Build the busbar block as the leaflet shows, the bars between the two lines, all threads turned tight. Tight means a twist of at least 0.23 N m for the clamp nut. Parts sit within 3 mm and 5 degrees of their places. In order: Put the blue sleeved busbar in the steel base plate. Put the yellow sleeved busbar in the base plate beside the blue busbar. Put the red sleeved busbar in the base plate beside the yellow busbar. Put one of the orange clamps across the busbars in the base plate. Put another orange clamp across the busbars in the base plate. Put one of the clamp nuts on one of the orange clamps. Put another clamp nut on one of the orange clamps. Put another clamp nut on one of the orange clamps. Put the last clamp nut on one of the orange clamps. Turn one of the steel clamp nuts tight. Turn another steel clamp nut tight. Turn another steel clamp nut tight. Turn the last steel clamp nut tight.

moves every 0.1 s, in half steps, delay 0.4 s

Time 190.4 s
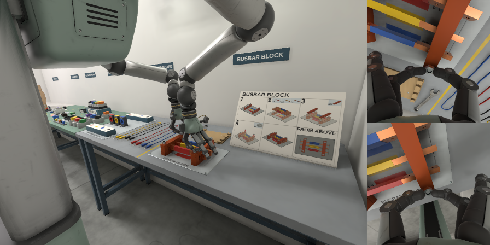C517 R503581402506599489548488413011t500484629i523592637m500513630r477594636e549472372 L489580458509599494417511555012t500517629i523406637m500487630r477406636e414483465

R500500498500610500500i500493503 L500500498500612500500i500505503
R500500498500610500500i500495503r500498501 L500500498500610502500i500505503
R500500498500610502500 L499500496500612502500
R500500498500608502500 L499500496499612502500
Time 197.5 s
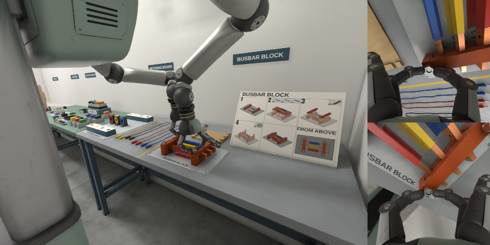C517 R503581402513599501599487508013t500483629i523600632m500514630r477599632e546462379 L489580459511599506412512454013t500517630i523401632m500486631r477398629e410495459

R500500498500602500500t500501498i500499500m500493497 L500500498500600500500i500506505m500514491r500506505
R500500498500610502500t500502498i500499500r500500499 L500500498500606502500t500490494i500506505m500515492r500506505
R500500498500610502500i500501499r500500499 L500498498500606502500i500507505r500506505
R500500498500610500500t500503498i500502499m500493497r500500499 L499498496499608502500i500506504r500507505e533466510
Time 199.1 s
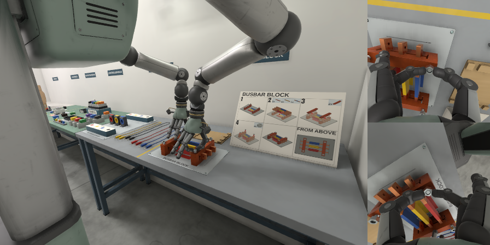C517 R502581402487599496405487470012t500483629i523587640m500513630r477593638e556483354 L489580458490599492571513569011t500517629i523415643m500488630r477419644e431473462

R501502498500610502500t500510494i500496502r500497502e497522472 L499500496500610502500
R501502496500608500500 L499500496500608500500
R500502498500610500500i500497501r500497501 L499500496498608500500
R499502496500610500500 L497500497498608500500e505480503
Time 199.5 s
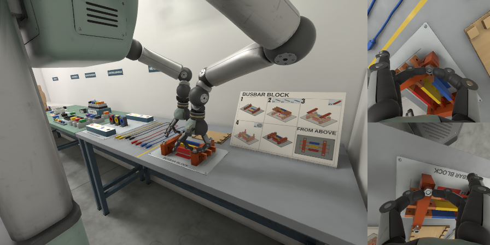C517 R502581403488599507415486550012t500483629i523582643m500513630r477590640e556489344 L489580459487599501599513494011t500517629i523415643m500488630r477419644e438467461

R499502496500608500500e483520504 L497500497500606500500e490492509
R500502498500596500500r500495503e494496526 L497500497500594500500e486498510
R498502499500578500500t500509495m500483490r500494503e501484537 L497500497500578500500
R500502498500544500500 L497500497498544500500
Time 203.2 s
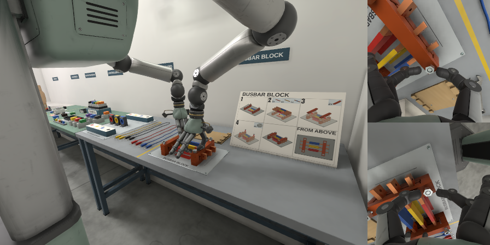C517 R502581402490599490432486428027t500477629i523602629m500522631r477602630e554474364 L489580458505599488460513591027t500523629i523398629m500478630r477398629e417484464

R498498499500414500500 L500498498500392498500
R500498498500414498500 L500498498500392498500e495524487
R500500498500414498500 L500500498502394500500
R500500498500424500500 L501500498502406500500
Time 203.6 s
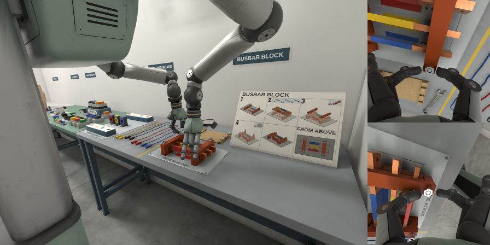C517 R503581402499599486498486401027t500477629i523602629m500522631r477602630e550469372 L490580459513599498403513522027t500523629i523398629m500478630r477398629e409491462

R500500498500438500500 L499500496501422498500
R499500496500464500500 L500498498501454498500
L499498496500484500500
L500498498
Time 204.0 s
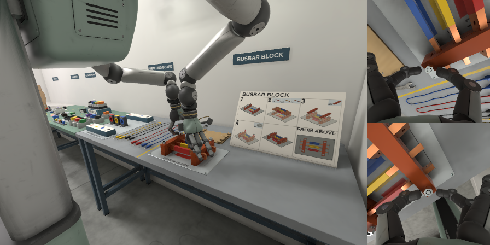C517 R503581402507599488549486414027t500477629i523602629m500522631r477602630e546464378 L489581459512599506410513457027t500523629i523398629m500478630r477398629e409496458

hold
hold
hold
Rt500503500m500496500 L498498499500502500500t500497500m500503500
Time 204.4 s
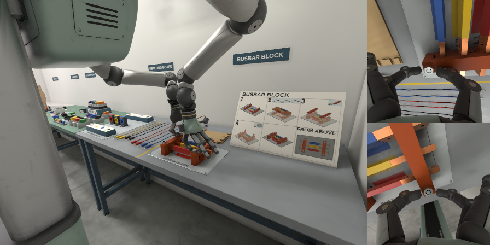C517 R503581402509599489563486423027t500477629i523602629m500522631r477602630e545463379 L489581459511599509422514439027t500523629i523398629m500478630r477398629e409498457

Rt500505500m500495500 Lt500495500m500504500
R500498500m500495500 L500498498500502500500m500504500
Rt500504500m500495500 L500498498t500496500m500504500
R500498498500502498500t500503500m500495500 L500498498500504500500t500497500m500504500
R500498498500504498500t500503500m500495500 L498498499500506500500t500497500m500504500
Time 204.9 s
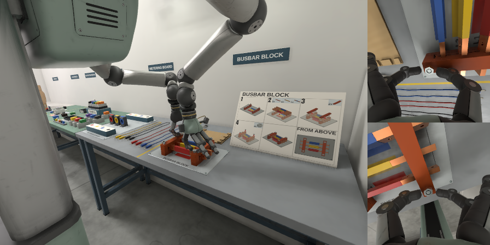C517 R503581402509599489562486423025t500478629i523602629m500520631r477602630e545463379 L489581459511599509421514440025t500523629i523398629m500480630r477398629e409498457

R498498499500510500500t500503500m500495500 L498498499500512500500t500497500m500504501
R498500499500518500500t500504500m500500499 L500498498500522500500t500496500m500504501
R500500498500534500500t500501498i500500501m500496497 L500498498500542500500t500500499m500502499
R500500498500552502500t500504496i500497503m500490494r500498502 L500500498500562500500t500496497i500504503m500508495r500504503
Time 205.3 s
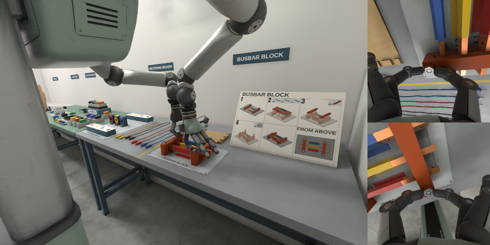C517 R503581402509599489561485422015t500482629i523602629m500514631r477602630e545464380 L489581459511599508420514442016t500518629i523398629m500484630r477398629e409497457

R500500498500572502500t500508494i500494505m500484491r500495504 L500500498500586500500t500492494i500506505m500513491r500506505
R500500498502584500500t500507495i500494505m500487493r500493506 L500500498498604500500t500491494i500506505m500514491r500506505e507468521
R500500498502590500500t500508496i500494505m500486493r500493506 L499498496498610500500t500490494i500506505m500515492r500506505
R500500498500592500500t500508495i500494505m500485492r500494505e521518466 L499498496500612500500i500506505r500506505
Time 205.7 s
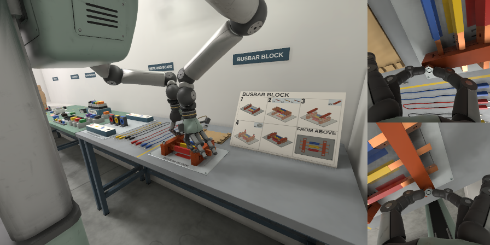C517 R503581402507599487545485412013t500483629i523602629m500514630r477602630e546466377 L489581459513599505408514463013t500517630i523398629m500486631r477398629e408495459

R500500498500592500500t500509495i500493505r500495504 L499498496500612502500i500507505r500507505
R500500498500592500500i500493505m500484491r500496503 L500500498500612502500i500507504r500507504
R501500498500590502500i500494504r500497502 L500500498500612500500t500490494i500507504r500507504
R501500498500592502500i500494504 L500500498500614500500i500507504r500507504
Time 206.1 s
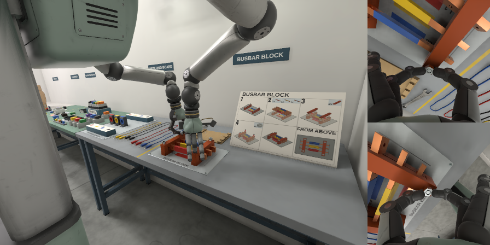C517 R502581402497599486475486404012t500483629i523595635m500513630r477594637e551470370 L489581458512599494413514547012t500517629i523405636m500487630r477405636e410489463

R501500498500592500500 L500500498500612502500i500507504r500507504
R501500498500592500500m500485492r500499501e515518459 L499500496500612502500i500507504r500507504
R501500498502590500500 L499500496498612500500
R501502498502590500500 L499500496498610500500i500505502r500504502
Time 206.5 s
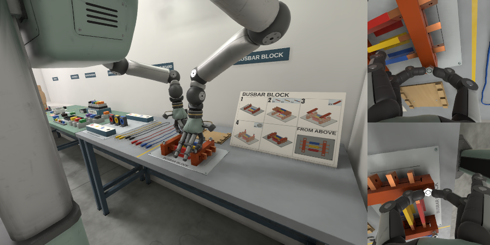C517 R502581402488599491420486442011t500483629i523588641m500512630r477590640e555475361 L489581458503599487477514596012t500517629i523413641m500487630r477413641e419482464

R501502496500592500500 L497500497500614502500
R501502496500592500500 L499500496500614502500e548466486
R501502496500592500500 L500500498500612500500
R499502496500592500500e498520476 L498500499500612500500
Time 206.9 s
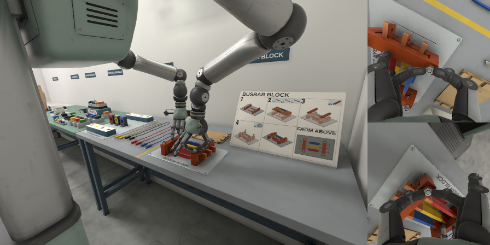C517 R502581403486599500401486497011t500483629i523585642m500512630r477589640e558480352 L489581458494599488547514587011t500517629i523420644m500487630r477420644e429476462

R499502496500592500500 L498500499500612500500
R499502496500590500500 L498500499500612500500
R499502496500592500500 L500500498500612500500
R499502496500592500500e487522499 L500500498500612502500
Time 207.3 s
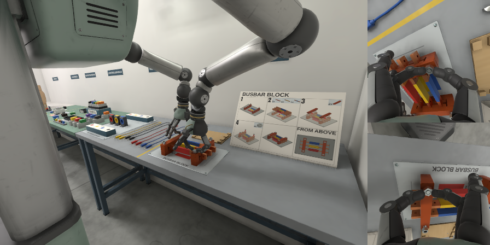C517 R502581403489599509423486562011t500484629i523585642m500513630r477588641e558485346 L489581459487599497597514522011t500517629i523423645m500488630r477421645e437469461

R499502496500590500500 L498500499500610502500e496484507
R499502496500590500500 L498500499498610500500
R499502496500578500500e481518515 L498500499498596500500
R500502498500564500500e490498525 L498500499500580500500
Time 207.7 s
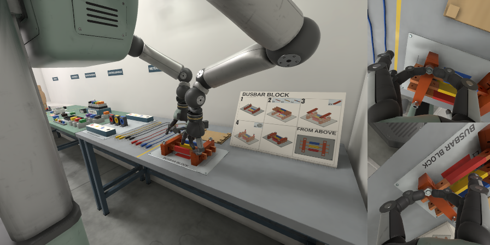C517 R503581403498599514488486598011t500484629i523585642m500513630r477587641e556490344 L489581459490599510574514434011t500517629i523423645m500487630r477421645e440462461

R500502498500538498500 L498500499500546500500
L498500499500514500500
hold
hold
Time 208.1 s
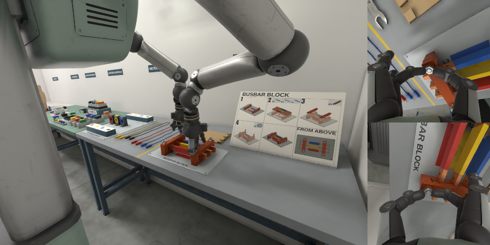C517 R503581403506599513541486590011t500484629i523585642m500513630r477587641e552493347 L489581459498599514517514402011t500517629i523423645m500487630r477421645e439457463

R500498498500500500500
hold
hold
hold
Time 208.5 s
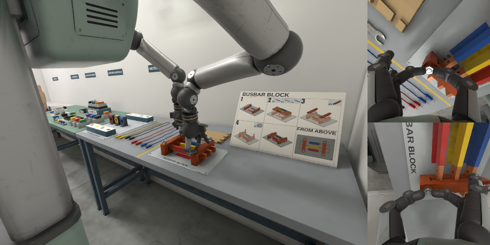C517 R503581403507599512551486585011t500483629i523585642m500512630r477587641e552493348 L489581459500599514504514401011t500517629i523423645m500487630r477421645e438457463

R498498499500500500500
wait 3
R500500498500498500500t500507496m500489494 Lt500493496m500511495r500501500
R500502498502494500500t500502499m500497499 L498500499500498500500t500498499m500503499r500501500
R500502498501488498500t500499500m500501500r500501500 L498500499500490500500t500501500m500500501r500499500
R500502498500480498500 L498500499500476500500m500499500r500499500
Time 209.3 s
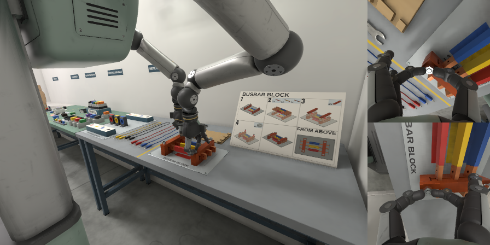C517 R503581403507599512552486584011t500483629i523585642m500512631r477587641e552493348 L489581459500599514504514401011t500517629i523423645m500487630r477421645e438457463

R500500498500462500500t500498500m500501500 L498500499500452500500t500502500m500499500
R498500499500442500500t500498500m500501500 L500498498500428500500m500498500
R498500499500424500500t500496500m500504500r500499501 L500498498500408500500t500504500m500496500
R498498499500416500500t500492500i500507496m500509500r500505497e519474493 L500498498502396500500t500507500i500491495m500492500r500491495
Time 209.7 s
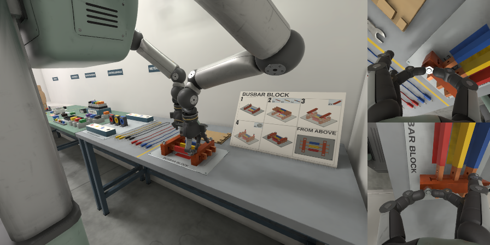C517 R503581403507599513544485589012t500483629i523585642m500513630r477587641e552493348 L489581459498599514513514402013t500517629i523423645m500487630r477421645e438458463

R498498499500414500500i500510494m500510500r500510493 L498498499502392500500t500507500i500483491m500492500r500486492
R498498500500412500500t500497500m500507500r500511492 L498498499501392498500t500503500i500483491m500495500r500483489
R498498499500414500500i500507495m500502500 L498498500501392498500i500487492r500487491
R498498499500414500500m500499500r500507494e508474517 L498498499500392500500i500490492r500489492
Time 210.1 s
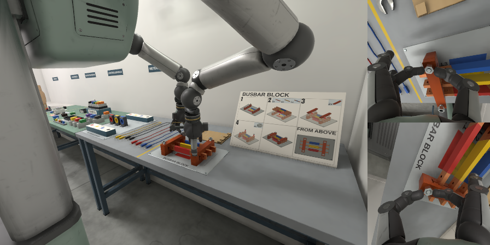C517 R503581402499599514494486599020t500480629i523586642m500517630r477589640e556489345 L489581459490599510570514430020t500521629i523422645m500483630r477420644e439464461

R498498500500412498500i500504497r500504497 L498500499500392500500i500495496r500492494
R498498500500414498500i500504496r500504496 L498500499502392500500i500492493
R498498499500414500500i500504496r500503497 L498498499502392500500
R498498499500412500500 L498498499500390498500i500496496
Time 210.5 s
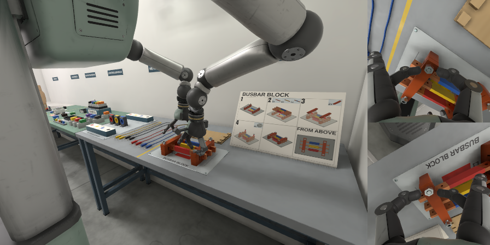C517 R502581402490599511434485574029t500476628i523595636m500523630r477598633e559483346 L489581458486599499599514505028t500524629i523404635m500478630r477403633e436471460

R498498499500412500500e491474541 L498498499500390498500
R496500499498412500500i500505496 L498498499500392500500i500498498
R498498500500412498500 L498500499500392500500i500496497
R498498499500414498500 L498500499500392500500
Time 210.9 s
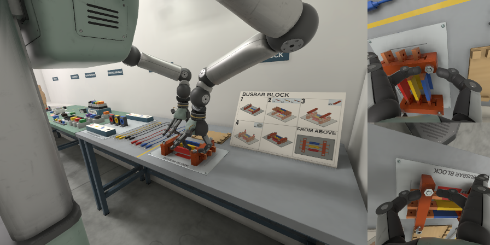C517 R502581402486599503403485519028t500476629i523596635m500522630r477602630e559479351 L489581458491599489564514576028t500524629i523399630m500478630r477398629e430477462

R498498499500412500500i500504496 L498498499502390500500i500498498
R498498499500412500500i500503497 L500498498501390498500
R500498498500414498500e477474549 L500498498501390498500
R500500498500414498500i500504496 L498498499500392498500
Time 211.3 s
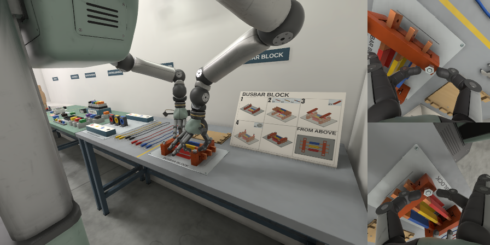C517 R502581402487599492416485448028t500476629i523600632m500522630r477602629e556474361 L489581458503599486478514597028t500524629i523397629m500478630r477398629e420483463

R500498498500412500500i500504496 L498498499500390498500
R500498498498414500500 L500498498500390500500
R498500499500414498500 L501498496502390500500
R500500498500414498500 L499500496501394498500e496524484
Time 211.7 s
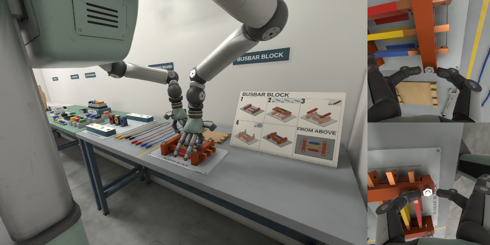C517 R502582402495599486465485407028t500476629i523599632m500522630r477602629e552469370 L489581459513599493415514550028t500524629i523397629m500478630r477398629e410490462

R500500498500424500500 L500500498501404498500
R500500498500438500500 L500498498500422498500
R500500498500464500500 L501500498500454500500
R500498498500488500500 L500500498
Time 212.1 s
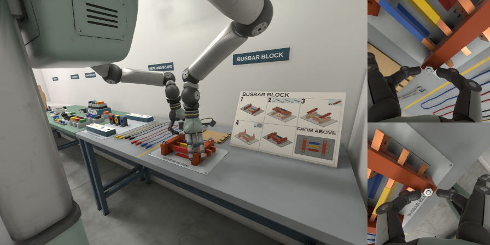C517 R503582402504599485521485403028t500476629i523599632m500522630r477602629e546465378 L489581459514599503403515481028t500524629i523397629m500478630r477398629e406496459

hold
hold
hold
R498498499t500503500i500503497m500497500 Lt500497500m500503500
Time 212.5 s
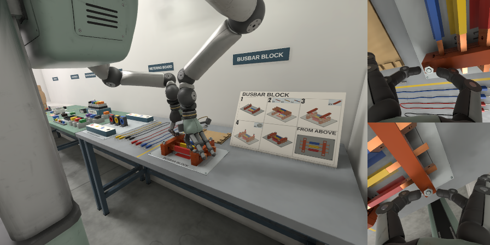C517 R503582402508599487549485414028t500476629i523599632m500522630r477602629e544463380 L489581459512599508417515447028t500524629i523397629m500478630r477398629e408499457

Rt500505500m500495500 L499498496t500495500m500505500
hold
R500498498500502500500t500504500m500495500 L500498498m500504500
R500498498500504500500t500503500m500495500 L500498498500502500500t500497500m500504500
R500498498500506500500m500495500 L500498498500506500500m500504500
R499498496500510500500t500503500m500495500e499496502 L500498498500514500500t500497500m500504500
